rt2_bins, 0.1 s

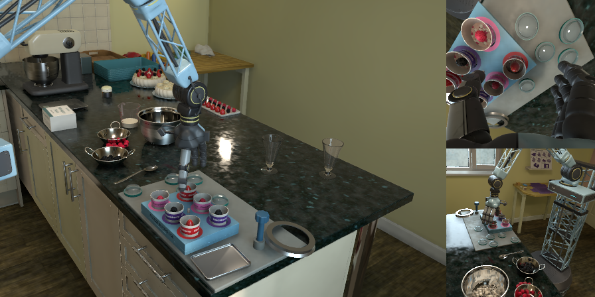R 708 -168 138, 3 1 -100, 88 48 3, 146, tips 0 -86 176, 30 82 178, 0 83 178, -30 83 179. Camera -228 -998 782, 73 55 -41, 61 -79 5

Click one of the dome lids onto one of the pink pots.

0 141 137 126 127 128 115 39 128 129 129 128 125 129 128 125 129 128 125 129
